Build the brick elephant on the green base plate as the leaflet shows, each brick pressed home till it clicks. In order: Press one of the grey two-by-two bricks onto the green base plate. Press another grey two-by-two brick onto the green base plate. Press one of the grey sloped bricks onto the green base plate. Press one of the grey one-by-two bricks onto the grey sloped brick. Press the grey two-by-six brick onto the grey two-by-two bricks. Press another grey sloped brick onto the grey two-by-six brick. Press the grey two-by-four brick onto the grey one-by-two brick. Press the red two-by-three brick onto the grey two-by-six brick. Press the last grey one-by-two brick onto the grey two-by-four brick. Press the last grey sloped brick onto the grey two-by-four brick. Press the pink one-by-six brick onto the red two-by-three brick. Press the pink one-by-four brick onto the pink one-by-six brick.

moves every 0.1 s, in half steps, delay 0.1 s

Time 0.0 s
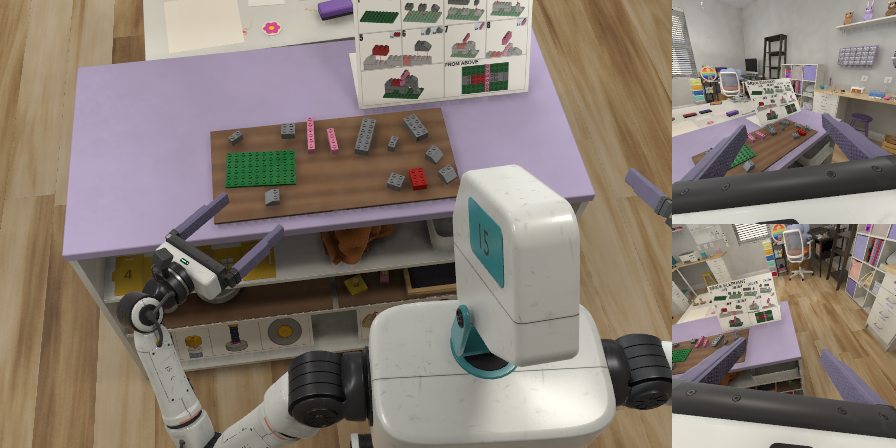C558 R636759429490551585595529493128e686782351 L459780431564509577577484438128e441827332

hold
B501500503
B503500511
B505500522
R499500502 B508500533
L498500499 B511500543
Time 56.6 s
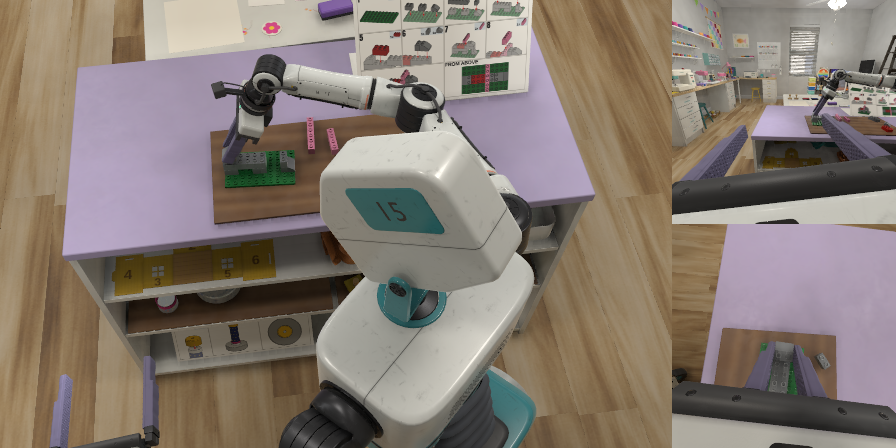C558 R436828502457591498496500600031e537775485 L405780358486509599598484515128e465827278

R500502500
R500504500
R500508500
R500510500
R500512500
R500518500
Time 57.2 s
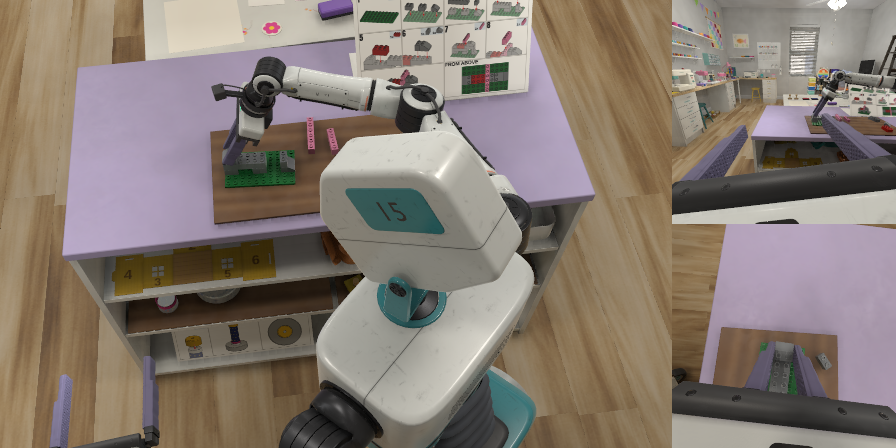C558 R436830502457590498496500600031e537775485 L405780358486509599598484515128e465827278

R500524500
R500526500
hold
R500522500500500497500
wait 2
R500512500500500497511
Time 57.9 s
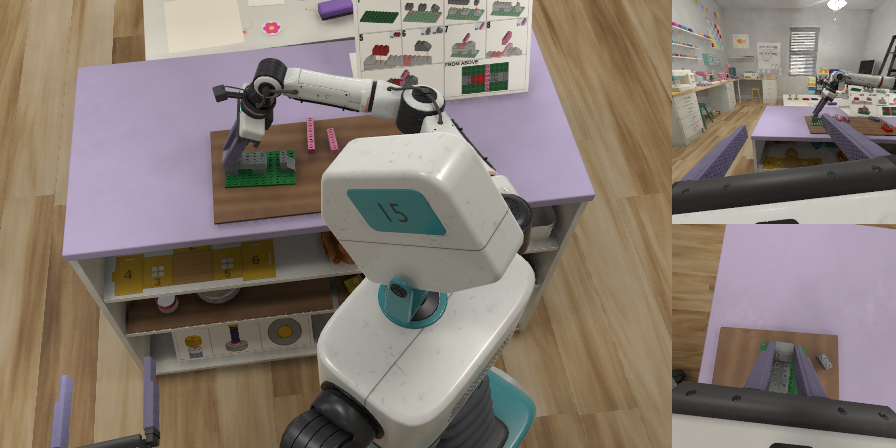C558 R436831502457590498496500600031e537776485 L405780358486509599598484515128e465827278

R500502500
R500500500
hold
hold
hold
hold
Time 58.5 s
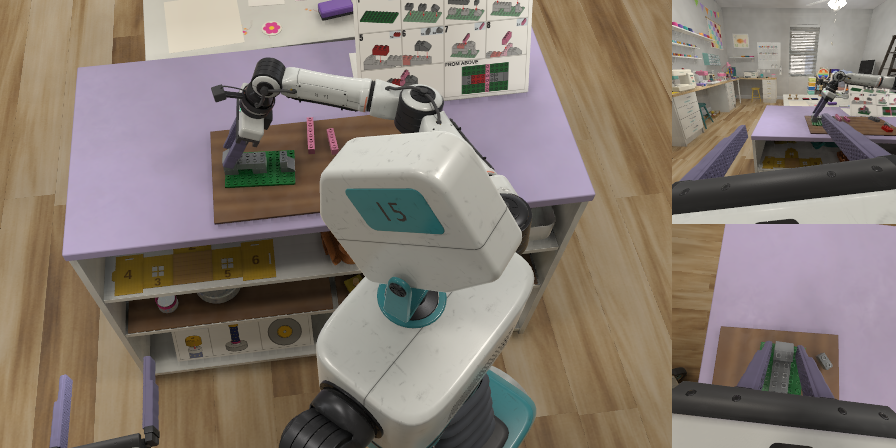C558 R436831502458591498496500600042e537776485 L405780358486509599598484515128e465827278

hold
R503482500500502500500
R509468502500506500500
R525470507500516500500
R540480511500528500532
R549490513500534500500
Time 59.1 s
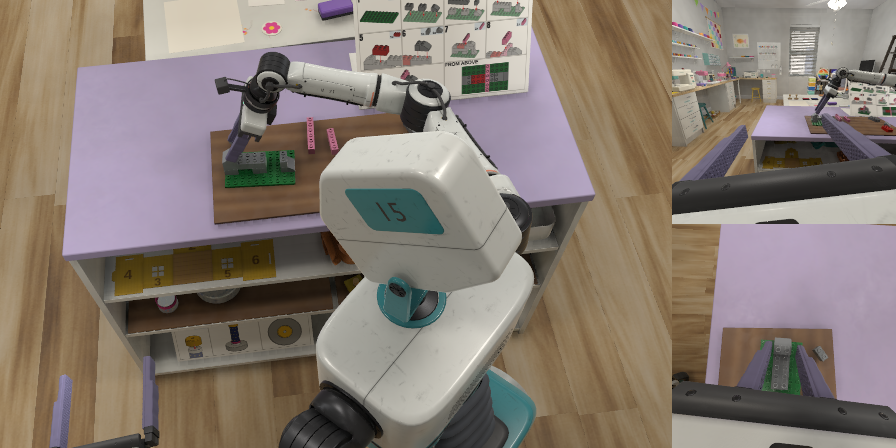C558 R440825503458591502505500600042e540773487 L404780358486509599598484515128e465827278

R551498512500536500500
R551500512498538499500
R553500513498538499500
R552502515500538500500
R552502515500538500500e536492506
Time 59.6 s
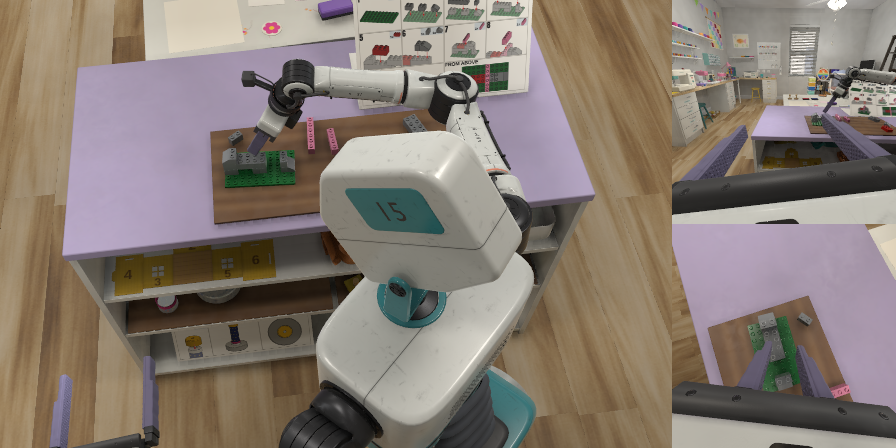C558 R454824507461591517540500592042e554772490 L405780358486509599598484515128e465827278

R551500512498538499500e535490504
R551500512498538499500
R553502513498536499500
R552500515498536499500
R553500513498538499500
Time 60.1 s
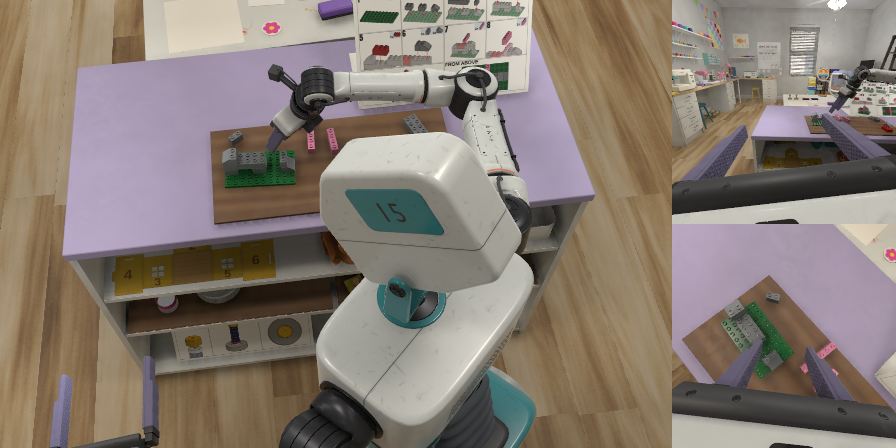C558 R469824510470591529570500571074e563771491 L405780358486509599598484515128e465827278

R553500513501538498500
R551500512501538498500
R551500512498538499500
R553500513498536499500
R552500515500536500500
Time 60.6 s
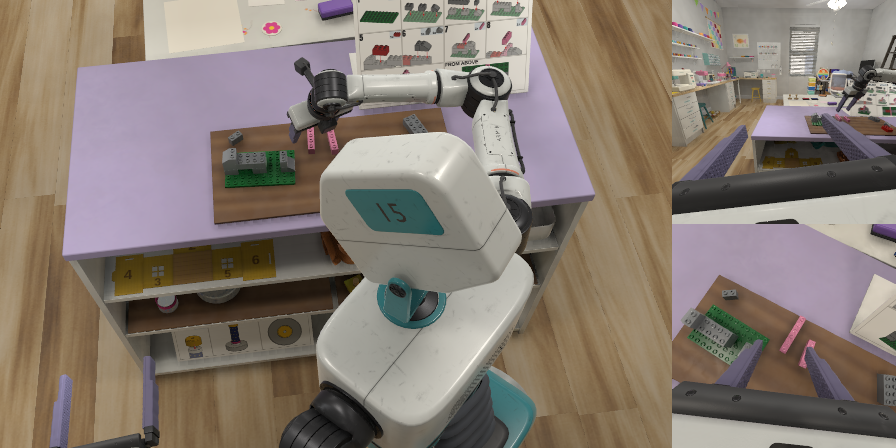C558 R485824515484591538592500538074e571771491 L405780358486509599598484515128e465827278

R550502514500538500500
R553502513498538499500
R553500513500538497500
R553500513500538497500
R551500512500536500500
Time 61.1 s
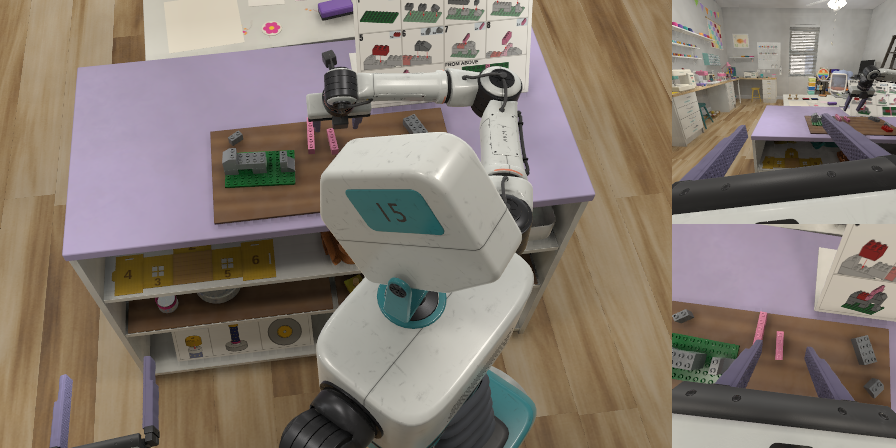C558 R498824518497591541600500506074e574771491 L405780358486509599598484515128e465827278

R553500513500536500500
R553500513498538499500e514492498
R551502512498538499500
R553502513500538500500
R553500513500538500500
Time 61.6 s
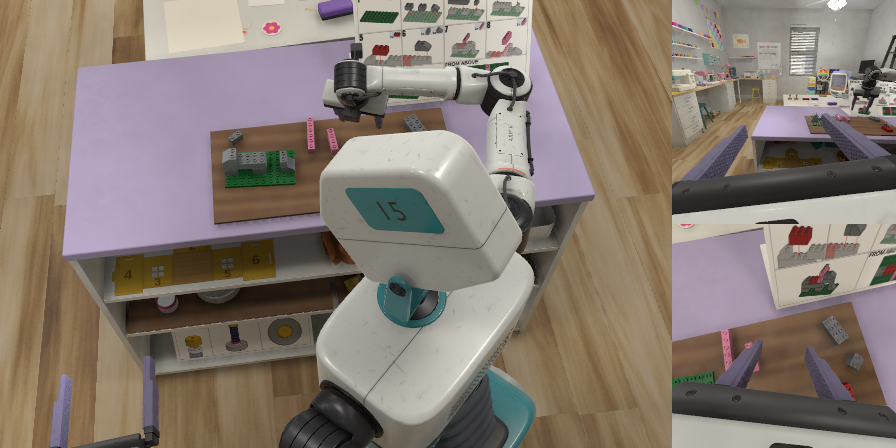C558 R514825522513591539594500466074e580770490 L405780358486509599598484515128e466827278

R551500512500538500500
R553502513501536498500
R553508513500536497500
R550516514498538499500
R552522515500538500500
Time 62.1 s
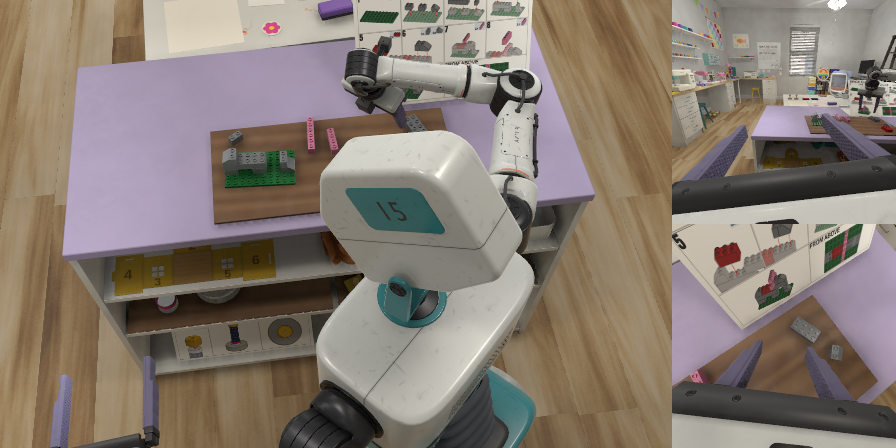C558 R527826526526591532578500438074e583770490 L405780358486509599598484515128e465827278

R553526513500538500500
R551526512500536500500
R551526512500536500500
R540520511500530500500
R528514507500520500500
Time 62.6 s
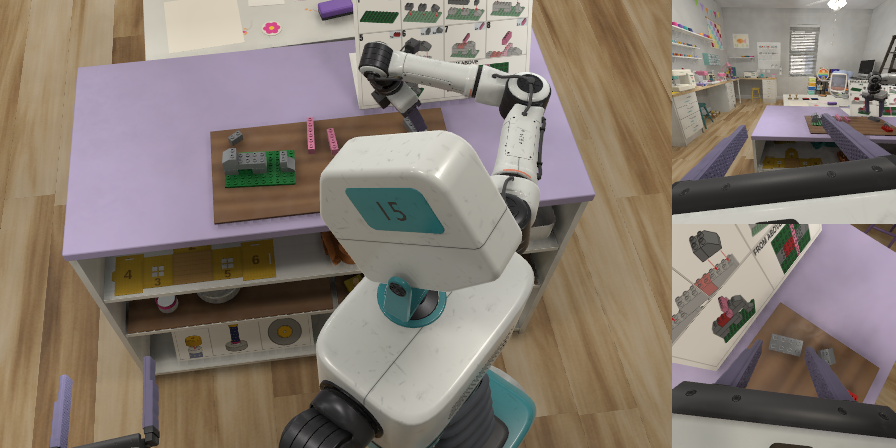C558 R542833529535591521552500414074e588772488 L405780358486509599598484515128e465827278

R515506504500510500500
hold
hold
hold
R498512499
R498524499
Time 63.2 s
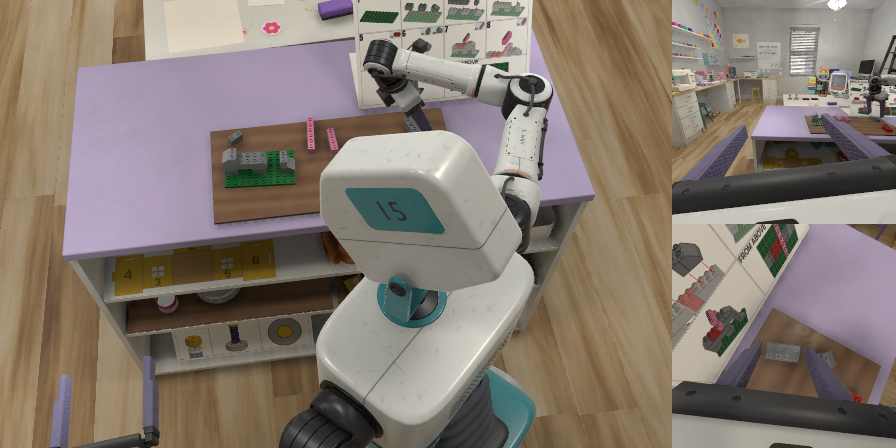C558 R544834530536591518546500411074e589772488 L405780358486509599598484515128e465827278

R500532500
R500534500
R500522500
hold
hold
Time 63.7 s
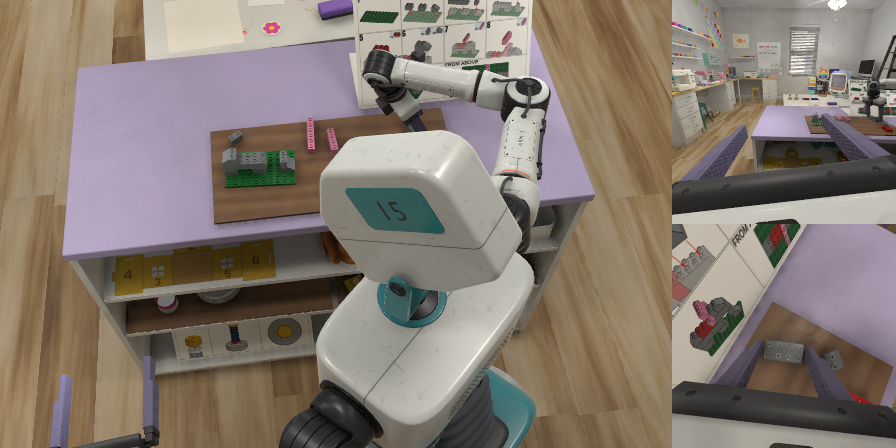C558 R544841530536591518546500411074e589774488 L405780358486509599598484515128e465827278

R500500500500500500460
R500500500500500500460
R500502500500500500460
hold
R500500500
R500500500502500501490
R500500500502500501490
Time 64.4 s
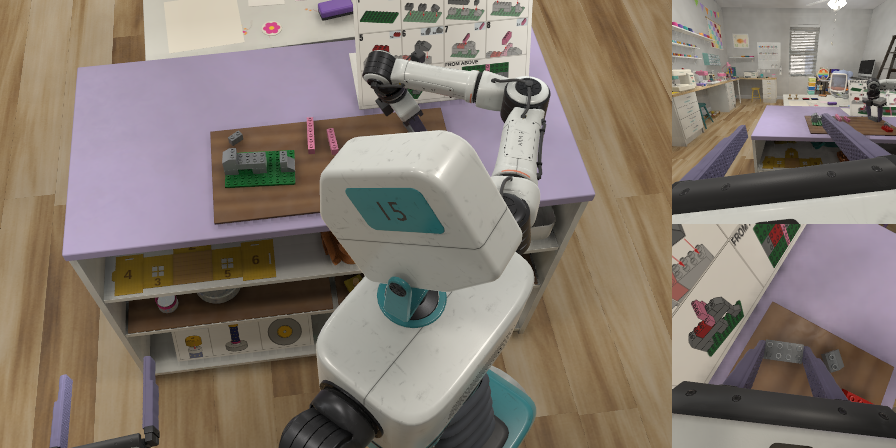C558 R544841530536591518546499411063e588774488 L405780358486509599598484515128e465827278

R500500500500500500490
hold
hold
hold
hold
R500480500
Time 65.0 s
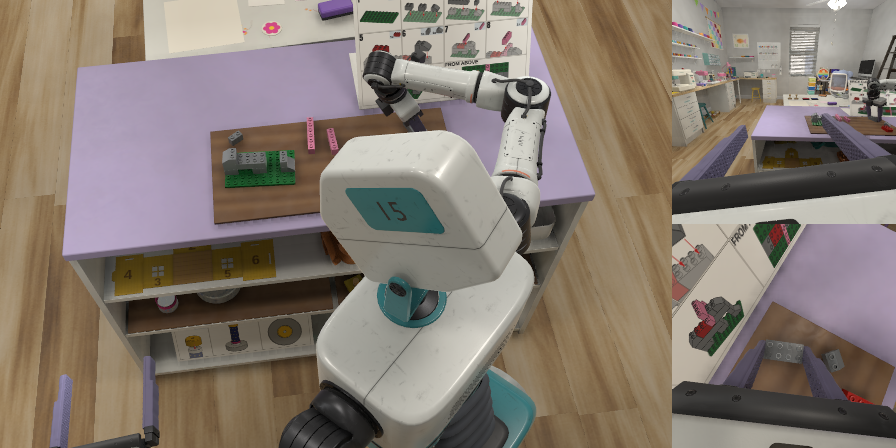C558 R544841530536591519546500411063e589774488 L405780358486509599598484515128e465827278

R497460500
R479438494500492500500
R457424487500484500500e475478509
R433430478500474500500
R414446473500466500500
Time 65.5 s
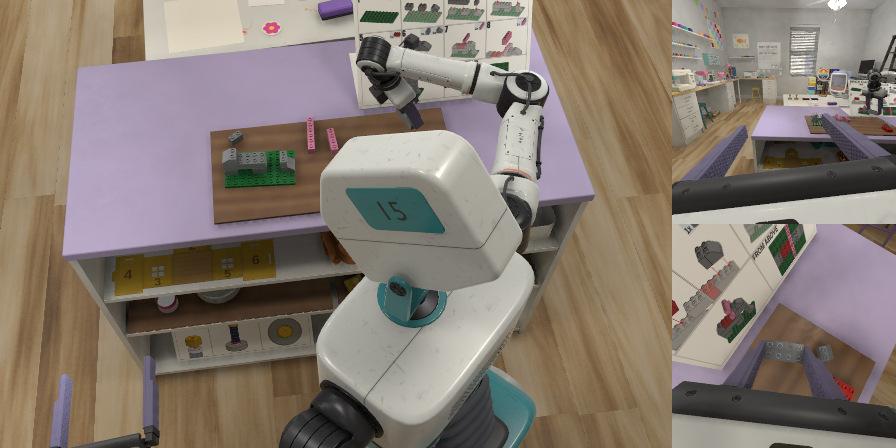C558 R537827528534592522553501415063e587771489 L405780358486509599598484515128e466827278

R408470471501464498500e442482513
R408490471500464500500e441480510
R407500473500464500500e442478506 Le501500498
R405502472500464500500e442480503
R407500470499464502500
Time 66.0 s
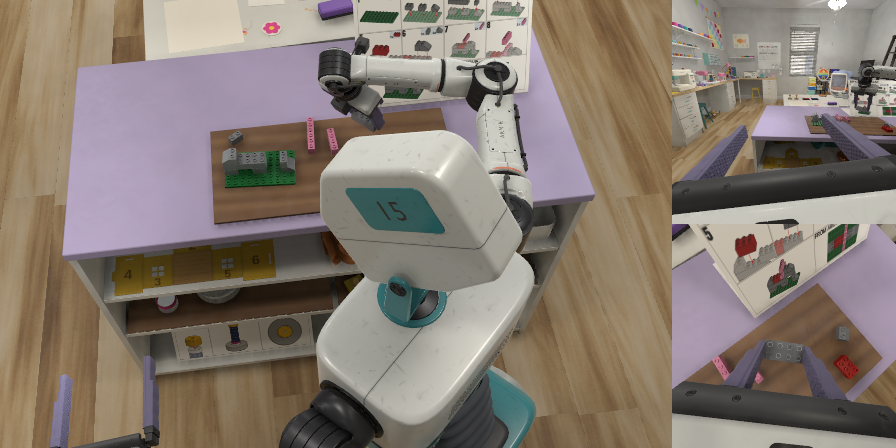C558 R512821520525591533579500439063e571766491 L405780358486509599598484515128e466827278

R408500471499462502500
R407500473499462502500
R405500472500464500500
R407500470502464501500
R408500471502464501500
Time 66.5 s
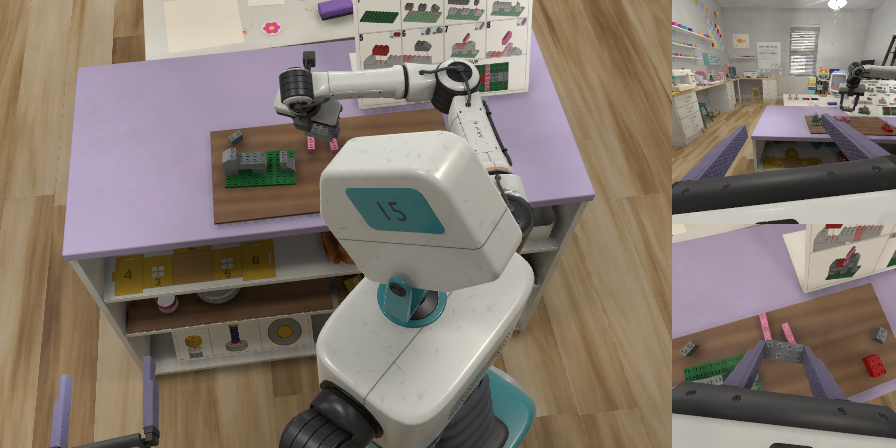C558 R483821511511591539597499474063e550764490 L404780358486509599598484515128e465827278

R407500473499462502500
R410502473499464502500
R427500476500472503500
R448500485502480501500
R472508493502488501500
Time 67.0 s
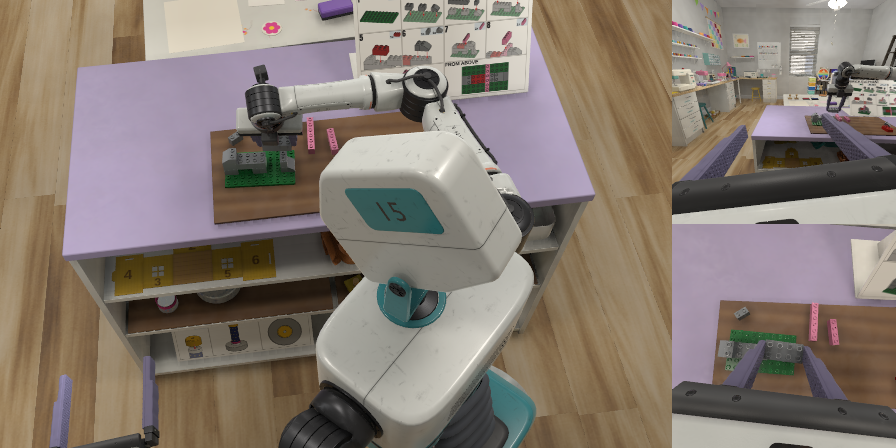C558 R462821504499591541600499503063e537764485 L405780358486509599598484515128e465827278

R491516498
R501512498
hold
R500500500
hold
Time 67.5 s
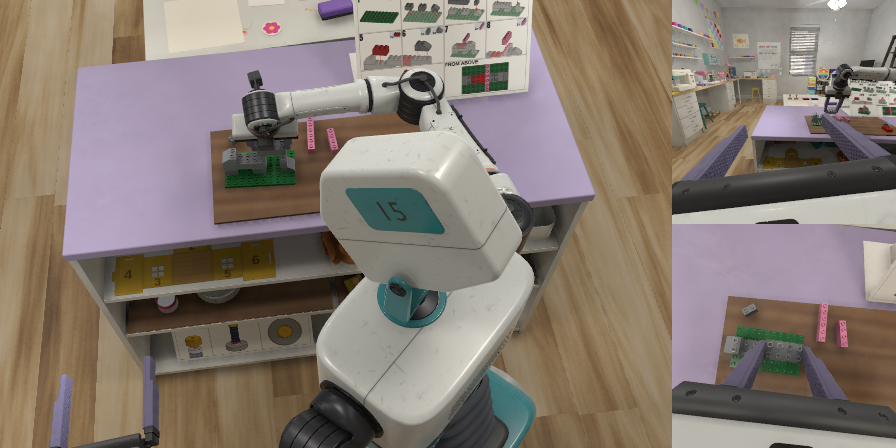C558 R461823504498591541600500505063e536765485 L405780358486509599598484515128e465827278

R500502500
R500514500
R500526500
R500526500
R501520498
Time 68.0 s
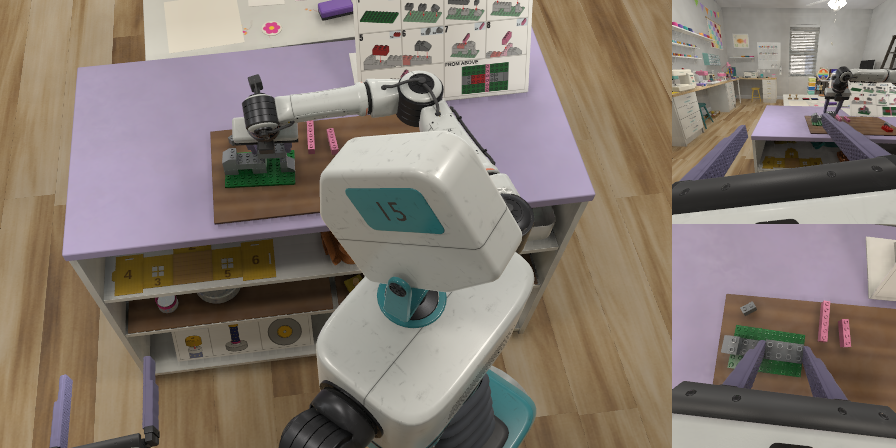C558 R461827504498591541600500505063e536767485 L405780358486509599598484515128e465827278

R500516500
R500514500
R500516500
R500524500
R500524500
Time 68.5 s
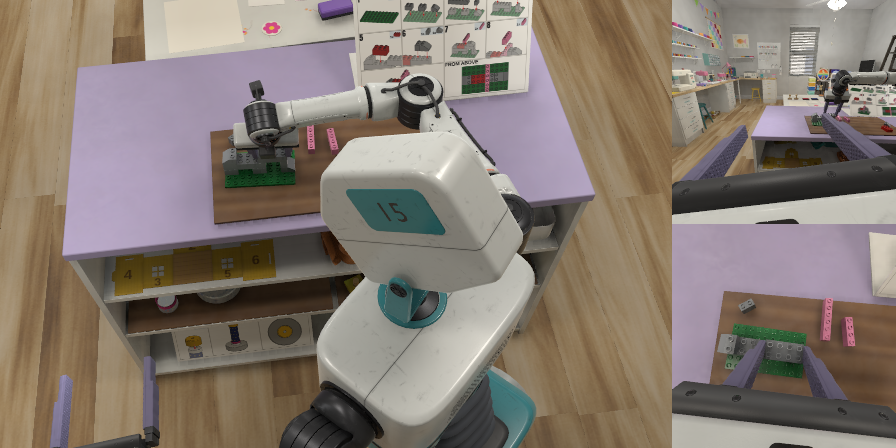C558 R461830504498591542600500504063e536769485 L405780358486509599598484515128e466827278

R500522500497500500500
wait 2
R500512500497500500511
R500502500
R500500500
hold
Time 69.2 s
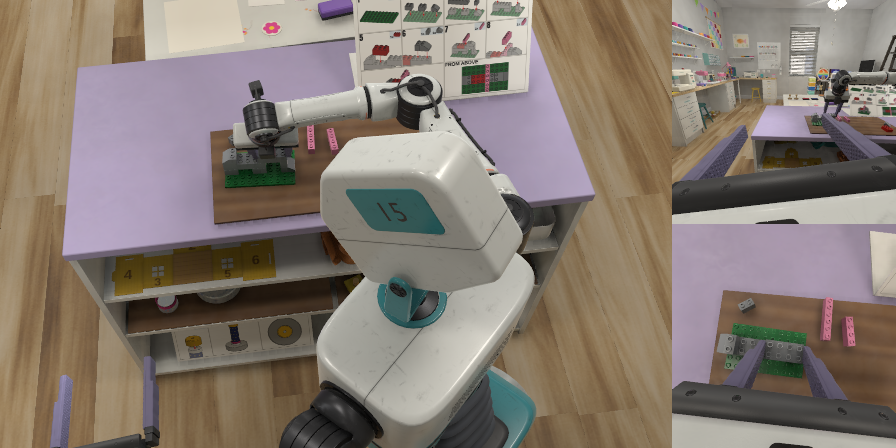C558 R461830504498591541600500504063e536769485 L405781358486509599598484515128e466827278

hold
hold
hold
hold
R506480499
R517462498
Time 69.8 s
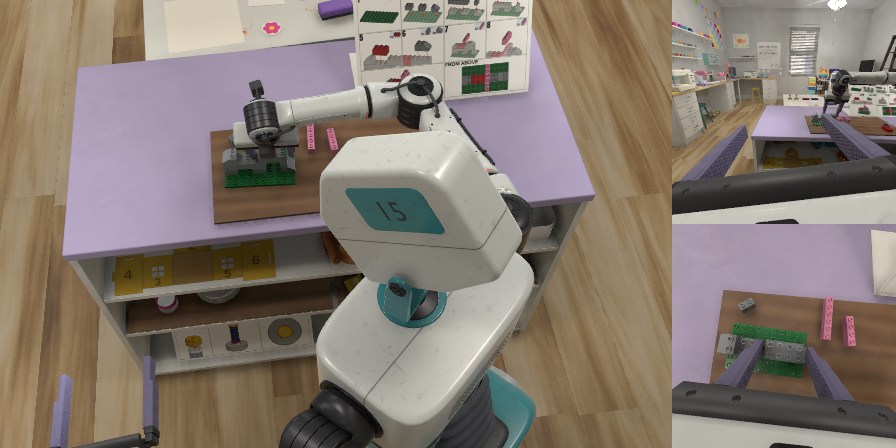C558 R461830504498591540600500504074e536769485 L405780358486509599598484515128e465827278

R548450494500498500500e543472516 Le499500502
R579450490498496499468e576474524
R595468488497496500500e591488523
R604490487497496500500e596494517
R607504487497496498500e601500510
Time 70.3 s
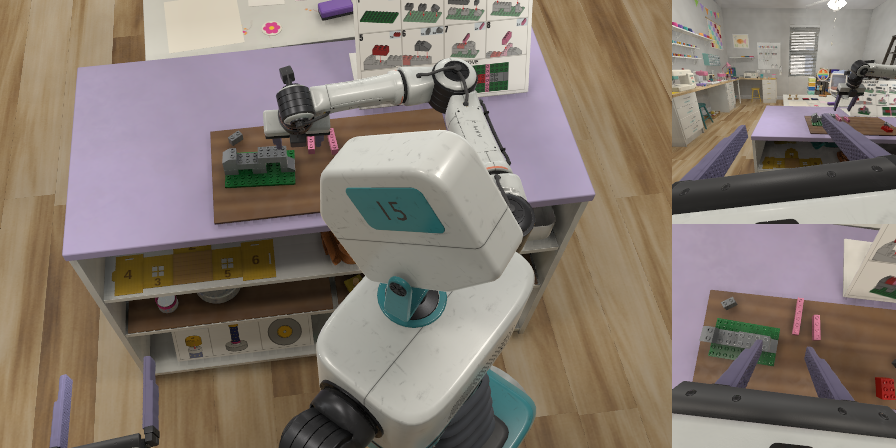C558 R479819501496592540600501508074e552764490 L405780358487509599598484515128e466827278

R606510484
R605518486497498498500
R607526487497496498500
R607530487497496498500
R605530486496496499500
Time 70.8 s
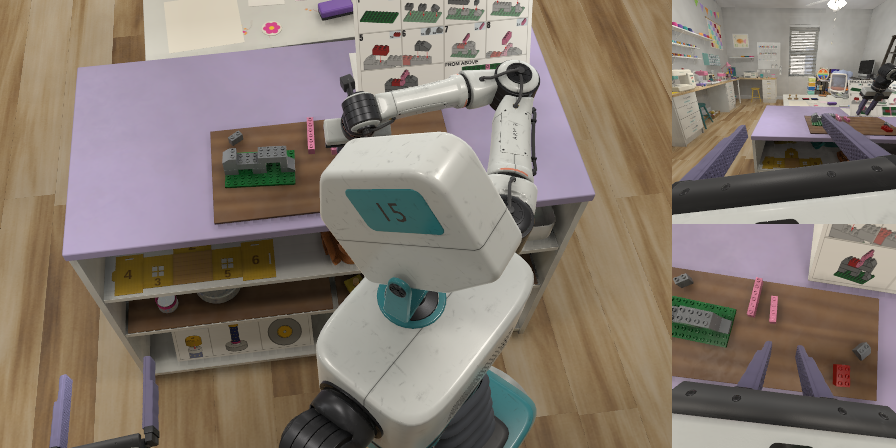C558 R508823498495592538599500512042e581766490 L405780358487509599598484515128e465827278

R605530486496496499500
R605528486497496498500
R599528486497496498500
R588528488
R557522492498498499500
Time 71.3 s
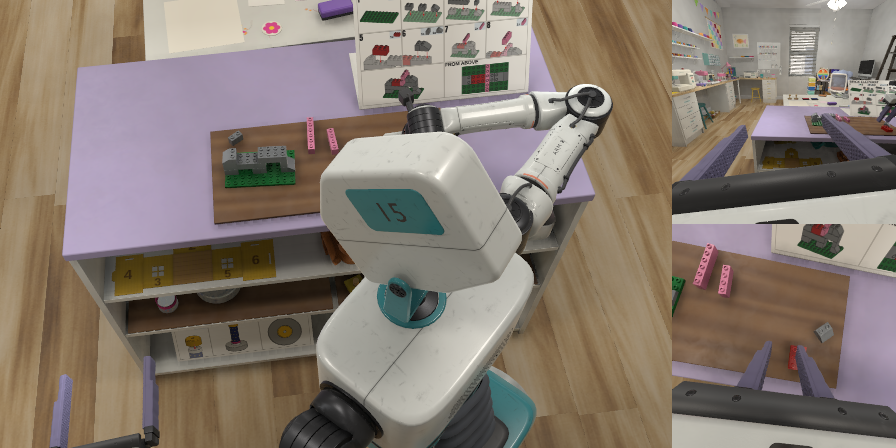C558 R539832494494593536599501516042e618768472 L405780358487509599598484515128e465827278

R526516495
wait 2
R500500500
hold
R500502500
R500514500
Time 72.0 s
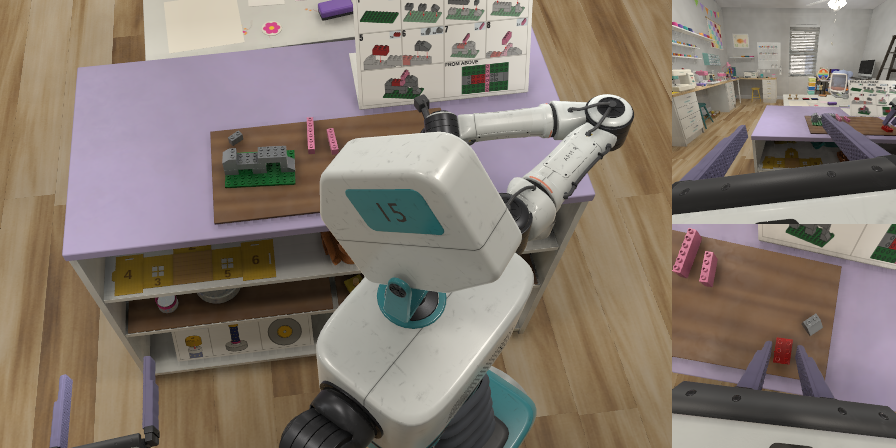C558 R542834493494593535599500516042e621767469 L405780358486509599598484515128e465827278

R500526500
R500534500
R500534500
R502522501
hold
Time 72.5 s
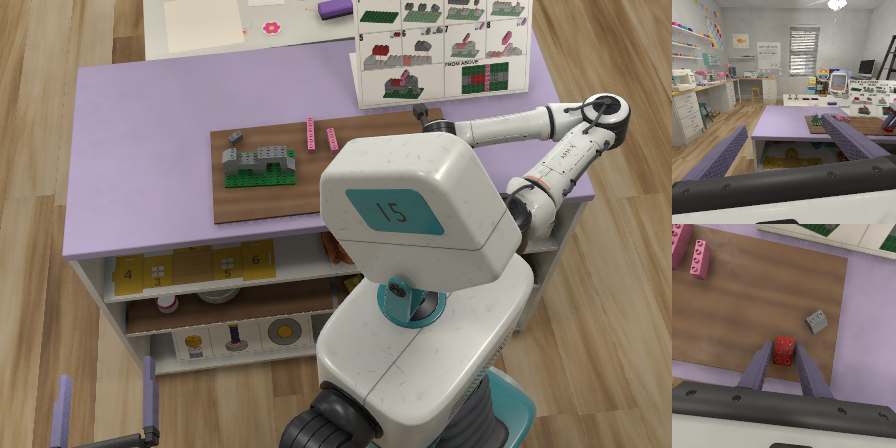C558 R542841493494593535599500516042e621767470 L405780358486509599598484515128e465827278

R500500500
R498500499500500500460
hold
R500500500
hold
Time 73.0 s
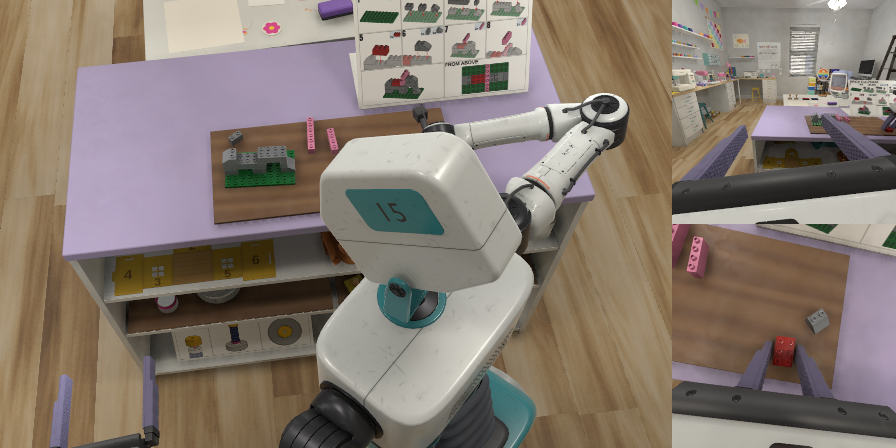C558 R542842493494593535599500516042e620767470 L405780358486509599598484515128e465827278

hold
hold
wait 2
R500482500
R497460500
R482440501500492500500
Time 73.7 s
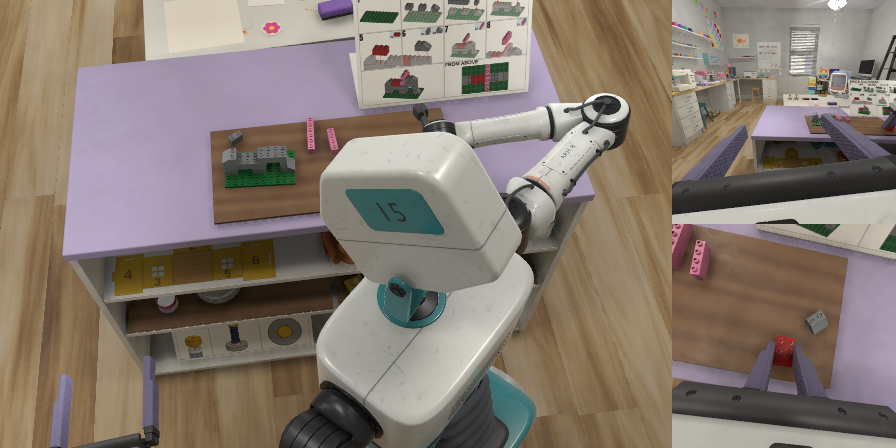C558 R542839493494593535599500516031e621767470 L405780358486509599598484515128e465827278

R461426505500484500500
R438430508498474499500
R423444508500466500500
R414470509500464500500
R413490508500462500500e438494538
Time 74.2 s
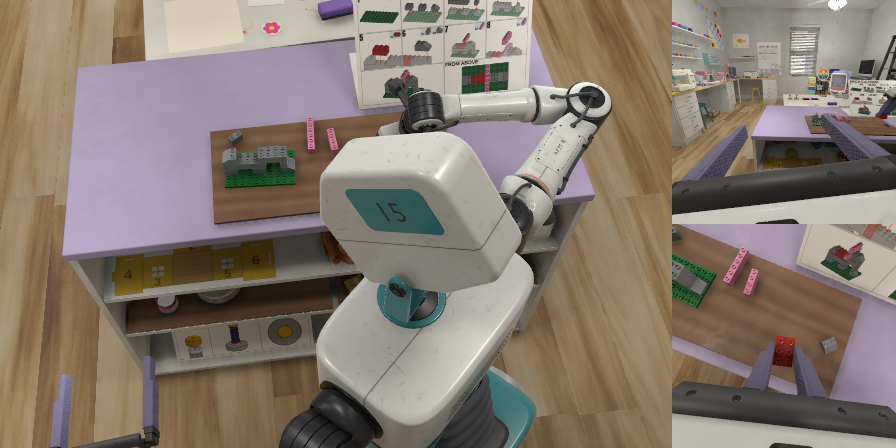C558 R527822495487593533592500538031e612767477 L405780358486509599598484515128e465827278

R413500508502462501500e443490534 Le504496501
R414500509502462501500
R414500509502462501500
R414500509500464503500
R414500509500464503500
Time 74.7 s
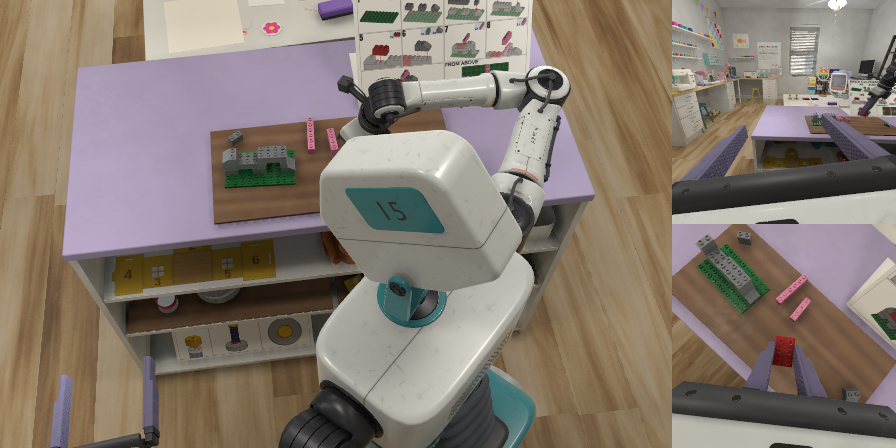C558 R500822497475594525570500571031e592766488 L405780358486509599598484515128e466827278

R414500509502462501500
R414500509502462501500
R414500509499464502500
R414500509499464502500e433496508 Le498500499
R414500509502462501500
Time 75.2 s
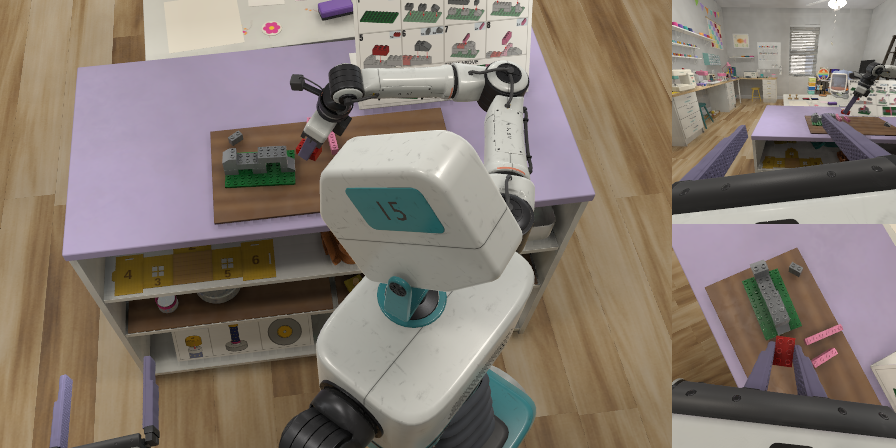C558 R479822499469594515544500590031e577767491 L405780358486509599598484515128e466827278

R414498509502462501500
R415498508502464501500
R414500509500464503500
R417500509500464503500
R432500505502470501500
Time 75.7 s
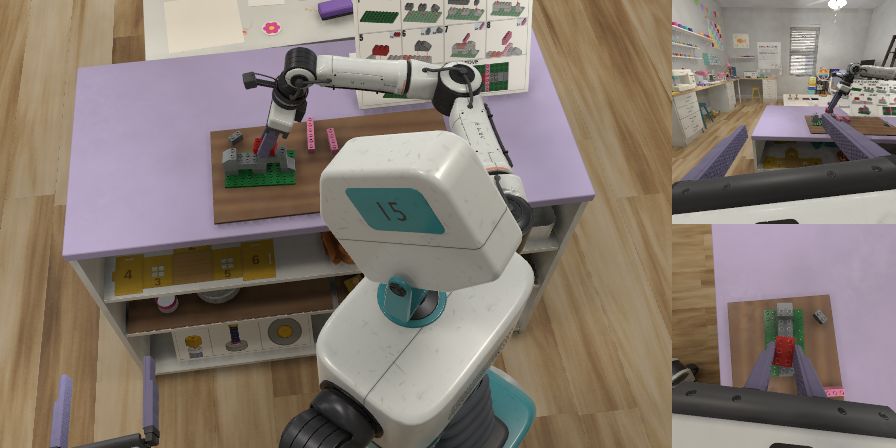C558 R455822502465594502509501600031e555767491 L405780358486509599598484515128e465827278

R454500504502480501500
R476508504502490501500
R493514502
R499510502
R502504501
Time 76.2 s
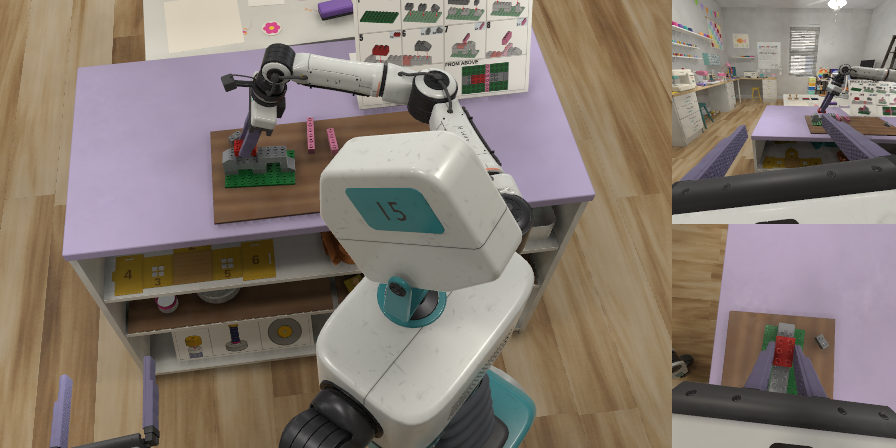C558 R446824502465593498496500600031e543768488 L405780358486509599598484515128e466827278

hold
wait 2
R500504500
R500510500
R500512500
R501512498
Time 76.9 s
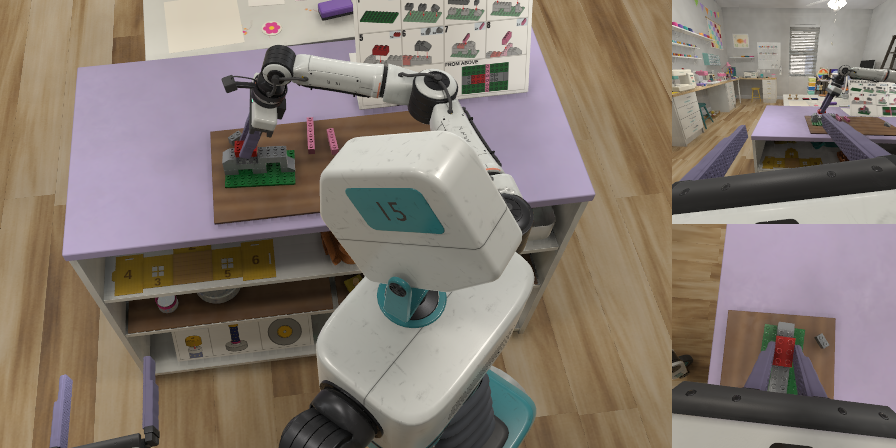C558 R446825502465594499496500600031e543768488 L405780358486509599598484515128e466827278

R500510500
R500510500
R500510500
R500512500
R500512500
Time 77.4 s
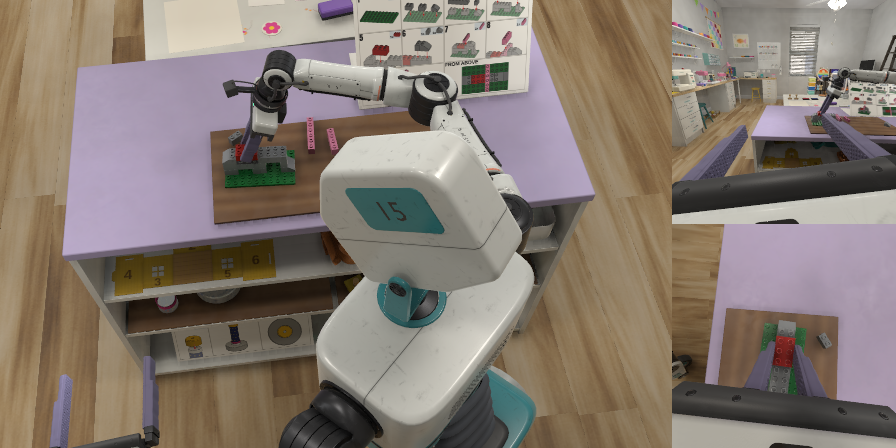C558 R446828502465593499496500600031e543770488 L405780358486509599598484515128e466827278

R500512500
R500510500
R500510500
R500516500
R500520500
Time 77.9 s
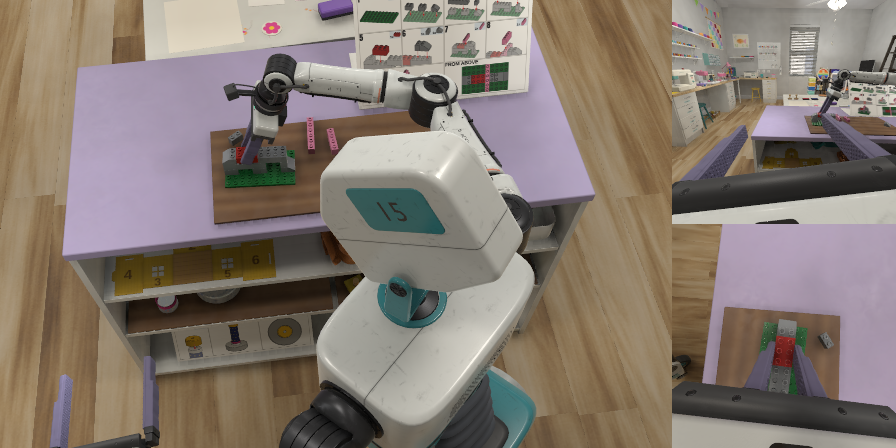C558 R446830502464593499496500600031e544771488 L405780358486509599598484515128e466827278

R500524500
R500530500
R500528500
R500528500
R500530500
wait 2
R500516500500500497511
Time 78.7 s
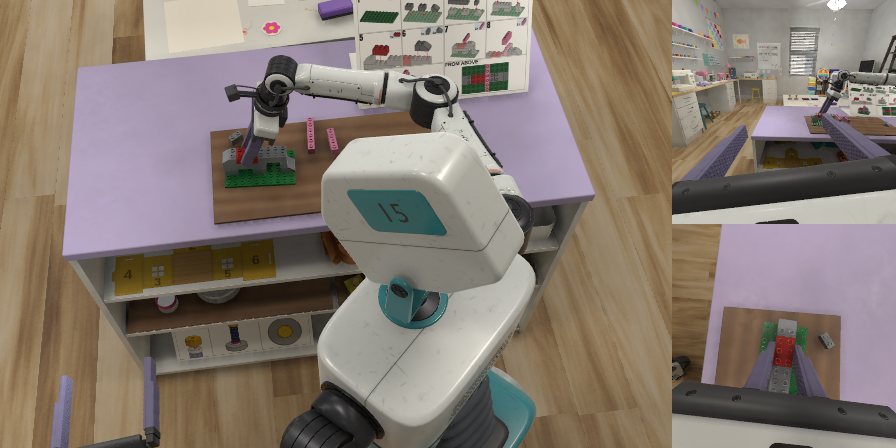C558 R446831502464593499496500600031e544772488 L405780358486509599598484515128e466827278

R500502500
R500500500500500500500
hold
hold
hold
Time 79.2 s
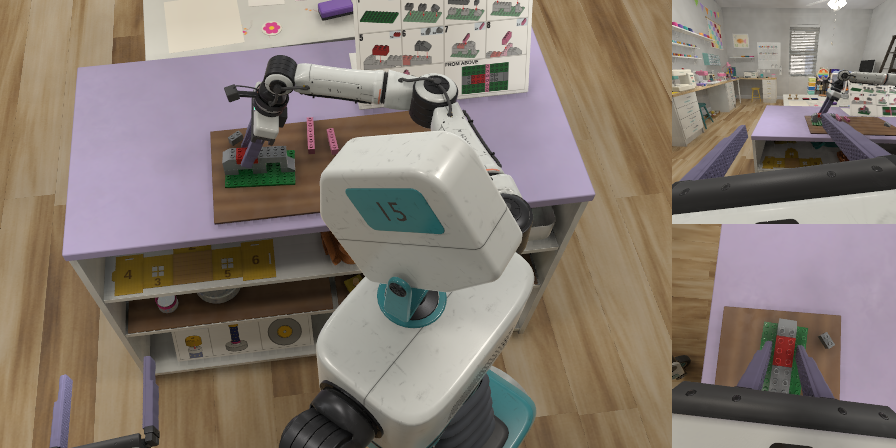C558 R446831502464593499496500600042e544771488 L405780358486509599598484515128e465827278

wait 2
R499480502500502500500
R499462504500506500500
R495450513500516503500
R490450523500526503500
R488468529499532504500
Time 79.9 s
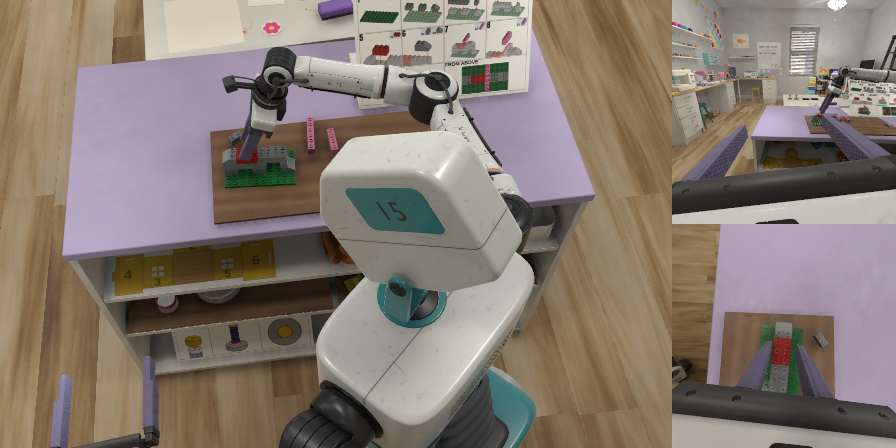C558 R445822505463593502505500600042e543767488 L405780358486509599598484515128e465827278

R487488530501534506500
R488500531502536504500
R487500530502536504500
R487500530502536504500
R487502530503536505500
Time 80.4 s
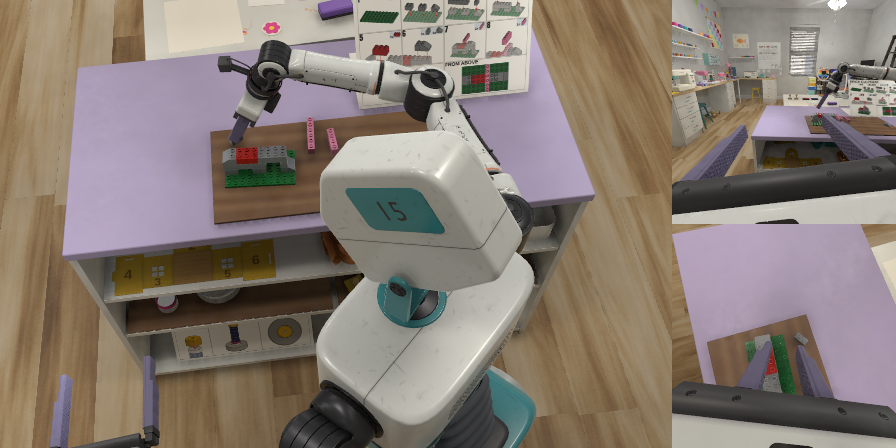C558 R442820512462592514534500594042e541766487 L405780358486509599598484515128e466827278

R487506530503534505500
R488514531503534505500
R488540531505536504500
R488562529503534502500
R490560523503526502500
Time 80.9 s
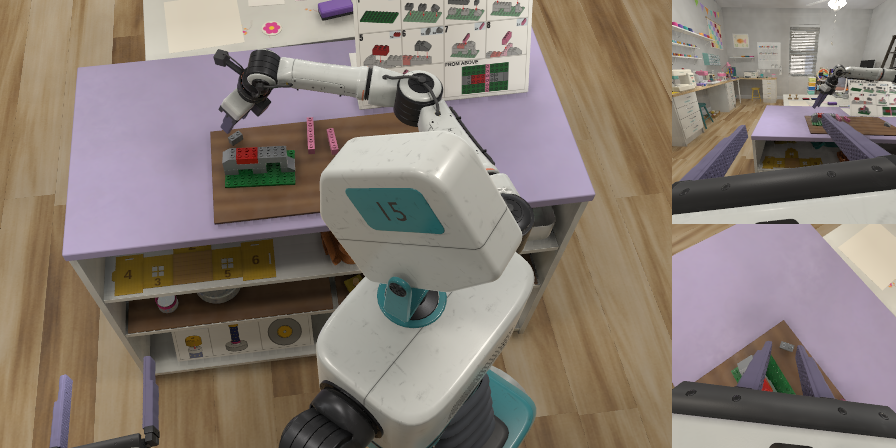C558 R438824521466589529564500577042e535767485 L405780358486509599598484515128e466827278

R492542517503520502500
R497522508
R499506502502502501500
R502500501
hold
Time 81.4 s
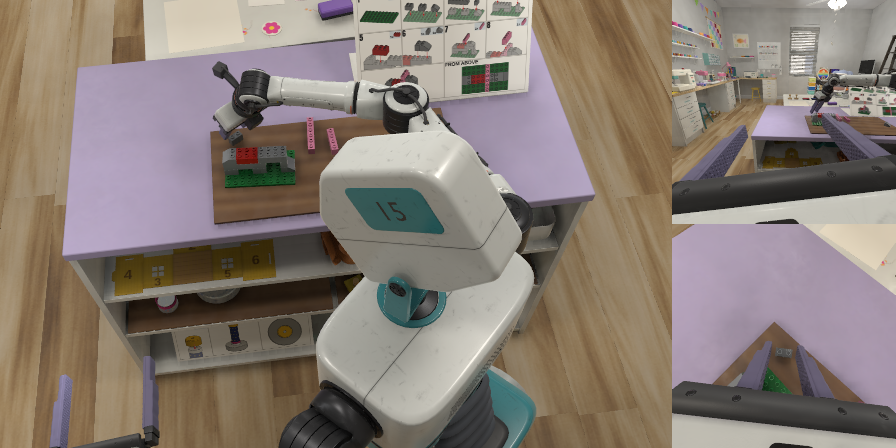C558 R437834524469588535575500566042e530771482 L404780358486509599598484515128e466827278

hold
hold
R500514500e500496500
R500528503e498502499
R500534503e494516498
R500534500
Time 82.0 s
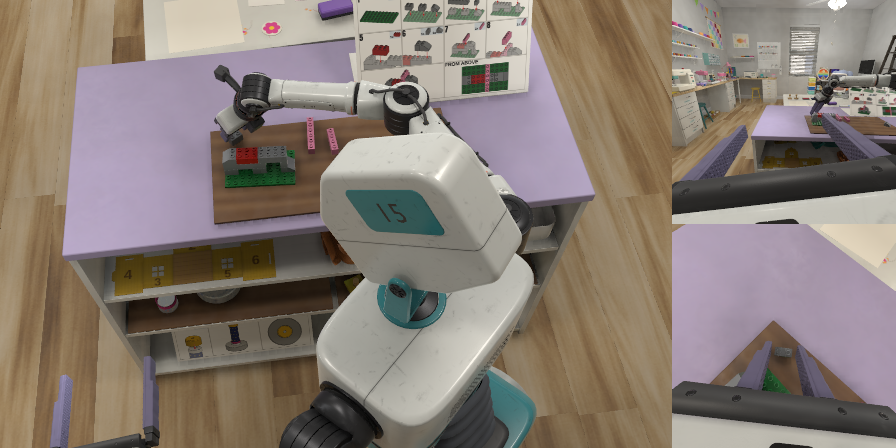C558 R437837525469588536575500566042e530771482 L404781358486509599597484515128e465827278

R500524500
hold
hold
R500500500500500500460
R500500500500500500460
R500500500500500500460
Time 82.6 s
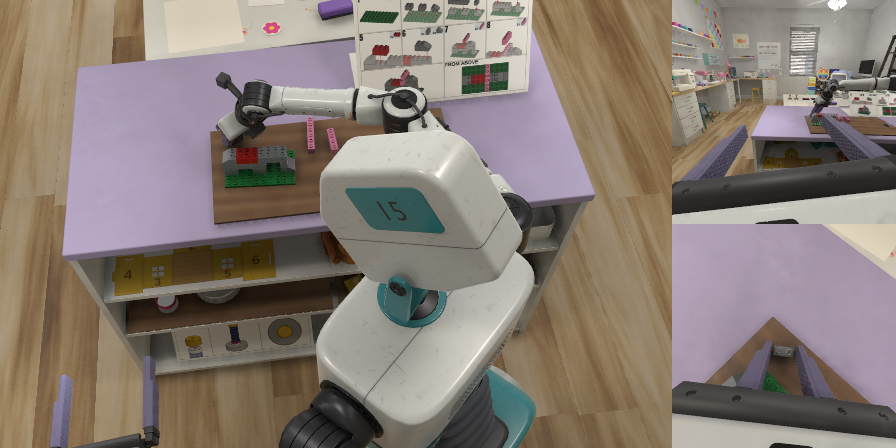C558 R437842525469588535575500566042e530774482 L405780358486509599598484515128e466827278

hold
R500500500500500500469
hold
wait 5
R508482493500492500500
R514460485500484500500
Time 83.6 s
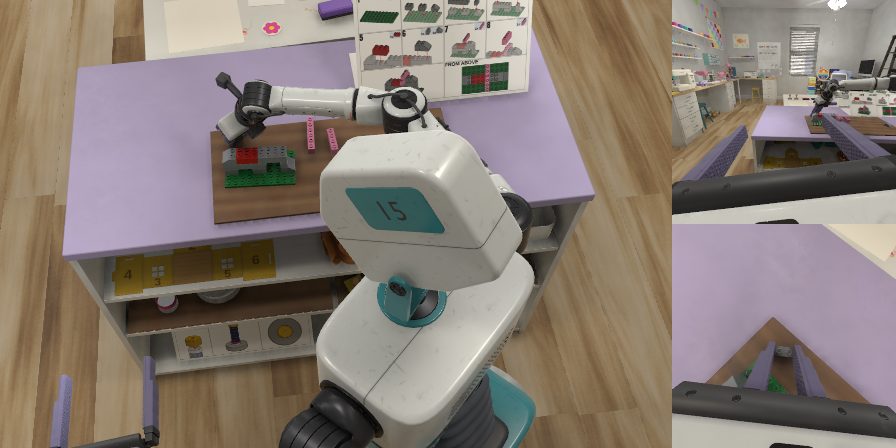C558 R437842525469588535575500566031e530774482 L405780358486509599598484515128e466827278

R522438479498476499500
R527426473498468499500
R529430469498464499500
R529444469499464502500
R528470471500464500500
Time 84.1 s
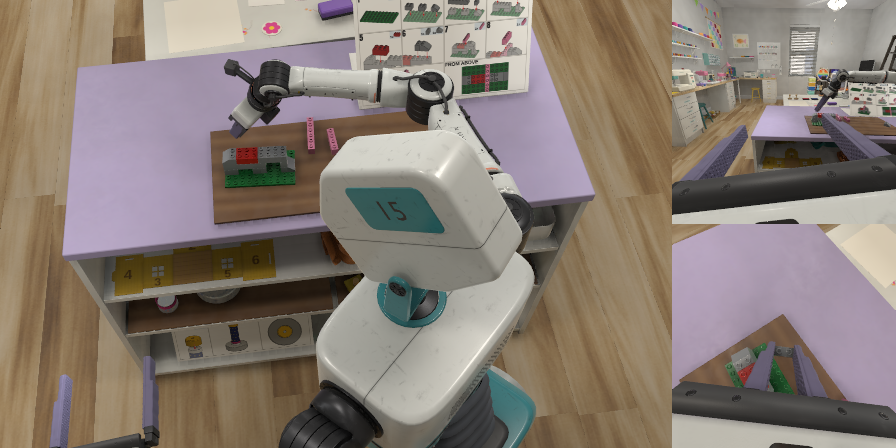C558 R443825518461588527556500583031e543767488 L405780358487509599598484515128e466827278

R528490471498464499500
R529500469498464499500
R529500469498464499500
R529500469498464499500
R528502471500466500500
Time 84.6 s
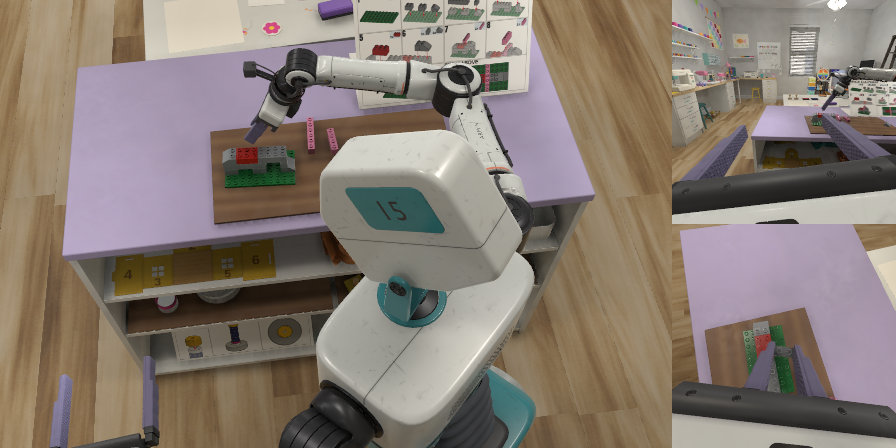C558 R452821509454588510521499598031e558768491 L405780358486509599598484515128e466827278

R527502473499468502500
R524500473497470500500
R516500482498480499500
R506502492500490500500
R501510498
